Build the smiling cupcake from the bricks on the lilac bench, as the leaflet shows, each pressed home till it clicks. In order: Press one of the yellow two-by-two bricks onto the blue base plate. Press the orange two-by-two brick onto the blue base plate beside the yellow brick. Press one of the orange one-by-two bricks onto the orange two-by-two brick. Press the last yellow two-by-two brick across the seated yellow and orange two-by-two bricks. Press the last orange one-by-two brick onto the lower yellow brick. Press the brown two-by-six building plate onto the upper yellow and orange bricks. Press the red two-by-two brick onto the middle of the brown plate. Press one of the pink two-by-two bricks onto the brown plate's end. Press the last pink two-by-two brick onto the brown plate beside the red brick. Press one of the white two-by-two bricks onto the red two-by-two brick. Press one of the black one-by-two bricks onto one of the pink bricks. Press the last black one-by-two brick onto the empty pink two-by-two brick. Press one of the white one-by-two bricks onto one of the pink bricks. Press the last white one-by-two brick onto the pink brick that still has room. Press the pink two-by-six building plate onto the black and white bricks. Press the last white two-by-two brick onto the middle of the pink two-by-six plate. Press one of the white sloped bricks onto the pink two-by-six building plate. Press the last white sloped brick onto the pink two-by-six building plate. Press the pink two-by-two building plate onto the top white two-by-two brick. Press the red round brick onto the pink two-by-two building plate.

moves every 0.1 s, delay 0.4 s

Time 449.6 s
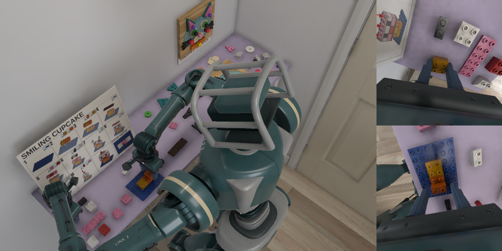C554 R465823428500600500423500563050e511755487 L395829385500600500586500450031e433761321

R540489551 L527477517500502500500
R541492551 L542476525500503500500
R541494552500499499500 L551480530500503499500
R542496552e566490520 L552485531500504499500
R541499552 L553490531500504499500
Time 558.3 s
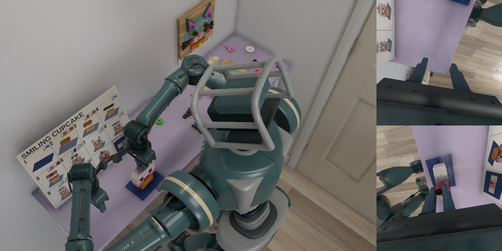C554 R460797421500600500422500563014e506732479 L424797384500600500578500437051e438746310

R498505500
R499505500
R500504500
R500505500
R500505500
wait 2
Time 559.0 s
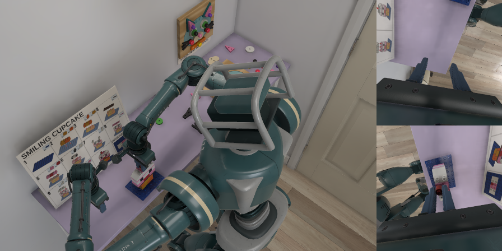C554 R460798421500600500422500562014e506732479 L424797384500600500578500437051e438746310

hold
R500501500500500500528
hold
hold
hold
hold
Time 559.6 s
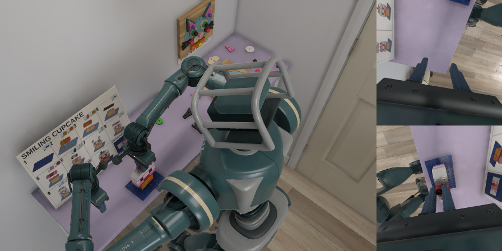C554 R460799421500600500422500563014e506733479 L424797384500600500578500437051e438746310

hold
R501498501
R504492504
R510486508
R523482518
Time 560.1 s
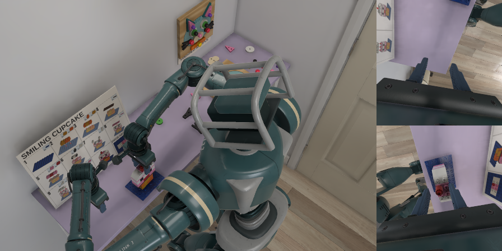C554 R460800421500600500422500562042e506733479 L424797384500600500578500437051e438746310

R535481527500500500538
R542484533
R544489535
R544493535
R542496534
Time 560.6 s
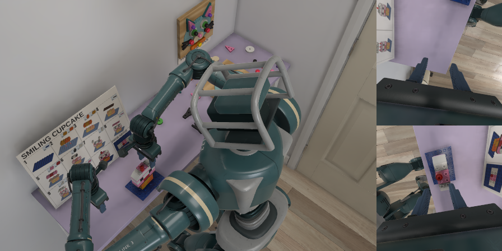C554 R467793426500600500422500562042e509730484 L424797384500600500578500437051e438746310

R534498527e534495524
R523500518
R511500508
hold
R500500501501500500500
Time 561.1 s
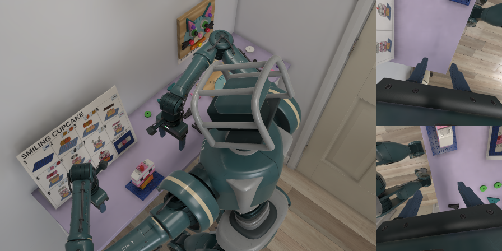C554 R489789444500600499422500562080e529726505 L424797384500600500578500437051e438746310

hold
hold
hold
hold
hold
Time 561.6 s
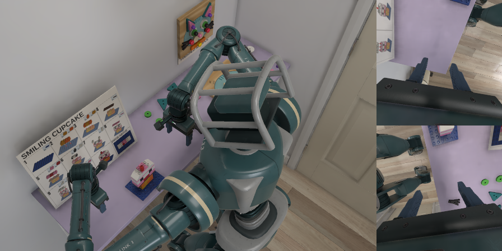C554 R494789448500600500422500562080e536725509 L424797384500600500578500437051e438745310

hold
hold
hold
hold
hold
